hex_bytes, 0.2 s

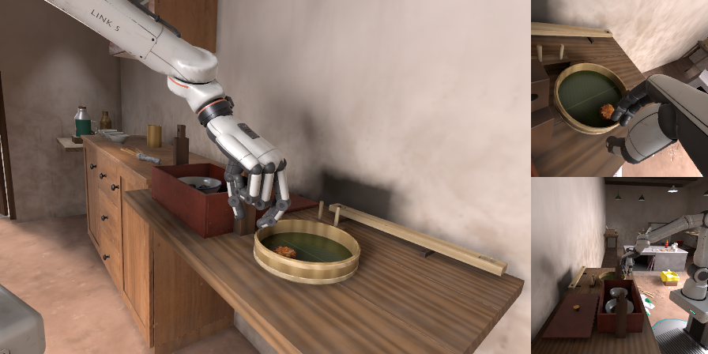R -10 207 576, -1 100 6, 93 4 -37, 31, tips 22 40 176, 34 92 178, 9 92 178, -14 58 93, -31 56 85. Base. Camera 307, 2 22 98, 100 -8 0

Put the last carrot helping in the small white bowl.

8759FE8757EC8038E2C4C800800800800800800800800800800800800800800800800800800
